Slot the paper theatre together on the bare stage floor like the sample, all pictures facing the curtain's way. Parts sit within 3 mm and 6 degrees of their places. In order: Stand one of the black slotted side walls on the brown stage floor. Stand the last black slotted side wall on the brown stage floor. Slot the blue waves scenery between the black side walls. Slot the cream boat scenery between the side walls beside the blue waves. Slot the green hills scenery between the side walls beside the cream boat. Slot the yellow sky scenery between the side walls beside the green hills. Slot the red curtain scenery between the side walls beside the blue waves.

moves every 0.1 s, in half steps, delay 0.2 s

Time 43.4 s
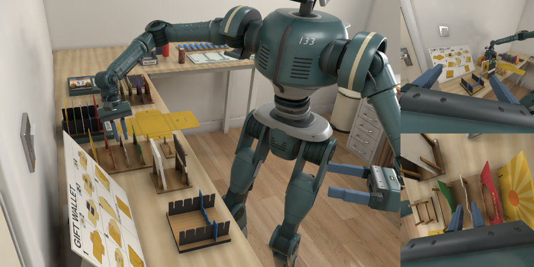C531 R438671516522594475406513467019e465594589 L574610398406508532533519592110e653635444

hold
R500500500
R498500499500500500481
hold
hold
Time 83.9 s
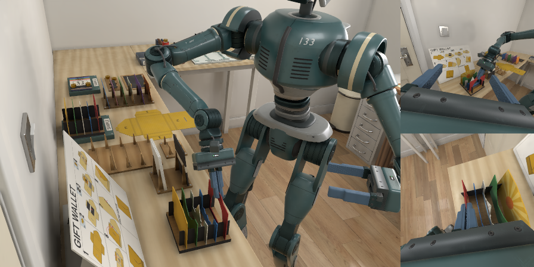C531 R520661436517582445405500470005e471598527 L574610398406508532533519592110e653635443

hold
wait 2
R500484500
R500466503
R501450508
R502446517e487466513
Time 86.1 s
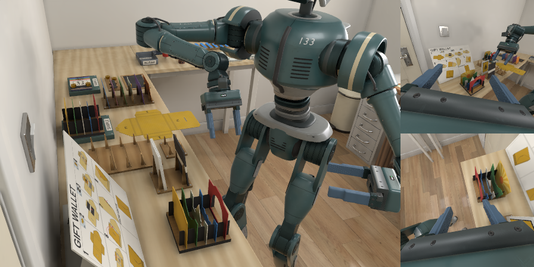C531 R525631468516582445405499470070e461581550 L574610398406508532533519592110e653635443

hold
hold
hold
hold
hold
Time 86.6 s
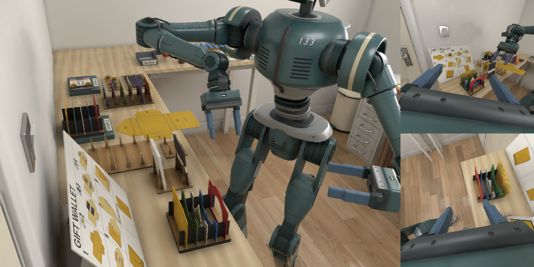C531 R525631468517582445405499470070e461581549 L574610398406508532533519592110e653635443

hold
hold
hold
hold
hold
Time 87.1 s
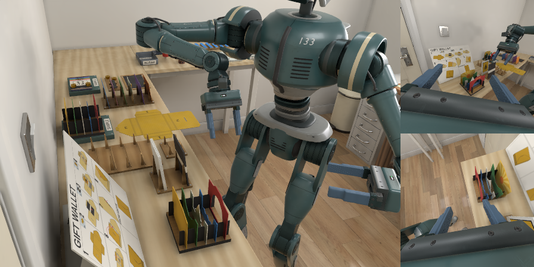C531 R525631468517582445405499470070e461581549 L574610398406508532533519592110e653635443

done
